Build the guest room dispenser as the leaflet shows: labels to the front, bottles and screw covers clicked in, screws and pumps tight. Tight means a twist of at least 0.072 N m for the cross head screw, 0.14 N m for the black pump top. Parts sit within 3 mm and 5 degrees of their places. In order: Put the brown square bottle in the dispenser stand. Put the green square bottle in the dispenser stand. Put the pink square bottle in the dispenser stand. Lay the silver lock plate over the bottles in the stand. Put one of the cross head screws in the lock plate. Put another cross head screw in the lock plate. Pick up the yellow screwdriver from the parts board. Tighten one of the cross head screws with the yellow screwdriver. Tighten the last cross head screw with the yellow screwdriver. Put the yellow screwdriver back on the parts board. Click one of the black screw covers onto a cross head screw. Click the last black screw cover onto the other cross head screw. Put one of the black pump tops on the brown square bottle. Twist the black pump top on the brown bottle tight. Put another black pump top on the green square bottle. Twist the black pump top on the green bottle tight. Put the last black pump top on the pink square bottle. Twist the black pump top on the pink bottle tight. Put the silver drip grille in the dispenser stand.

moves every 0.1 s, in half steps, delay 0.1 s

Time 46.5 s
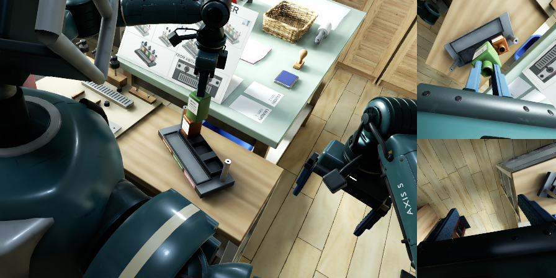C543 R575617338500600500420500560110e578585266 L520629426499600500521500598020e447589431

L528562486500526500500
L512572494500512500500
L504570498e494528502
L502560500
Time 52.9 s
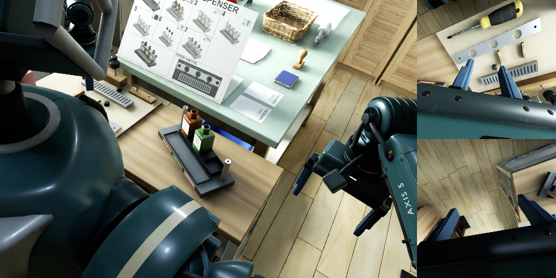C543 R575617338500600500420500560110e578584266 L434651454500600499454500589046e366595422

L384504539500470500500
L384504541500468500500
L382504541500468500500
L384504539502470500500
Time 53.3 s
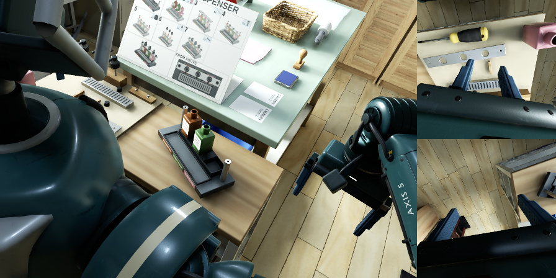C543 R575617338500600500420500560110e578584266 L406652463500600499433501575046e353592408

L394502535502472502500
L410502531500476502500
L436502522500484500500
L458502514500490500500e492504492
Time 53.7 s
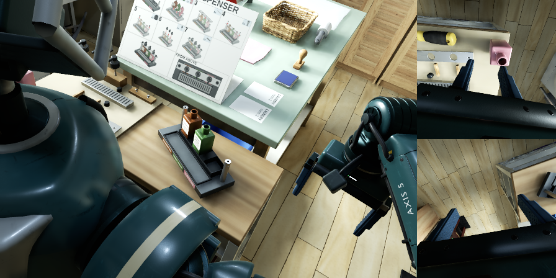C543 R574617338500600500420500560110e578584266 L387653469500600500422500562046e350590404

L480502506
hold
hold
hold
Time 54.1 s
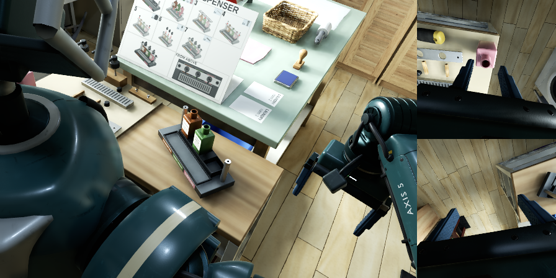C543 R575617338500600500420500560110e578585266 L382653471500600500419501558046e349591403

hold
L500506498
L500514498500500500488
L500526498
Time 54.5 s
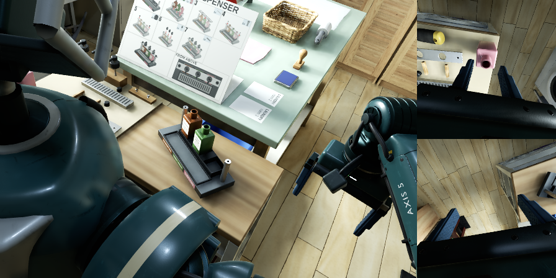C543 R575617338500600500420500560110e579585266 L382654470500600500419500559046e349591403

L502530500
L502526500
L500520500
hold
